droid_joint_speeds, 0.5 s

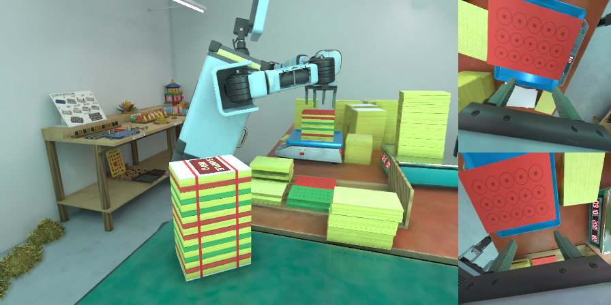R joints 121 -4 -85 64 -84 99 3, 510 74 294, 0 -2 -100, 91 -41 1, 76. L joints 122 42 -88 93 -83 98 -63, 527 238 292, 1 1 -100, -91 41 0, 75. Torso joints 449. Base. Camera -86 -1312 464, 8 96 -27, 100 -9 -2

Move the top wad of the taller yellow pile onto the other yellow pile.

[0.16, 0.48, -0.01, 0.71, 0.23, 0.00, -0.02, 0.31, 0.16, -0.13, 0.04, 0.38, 0.23, 0.02, 0.79, 0.32, -0.002, 0.000, 0.000, 0.000]
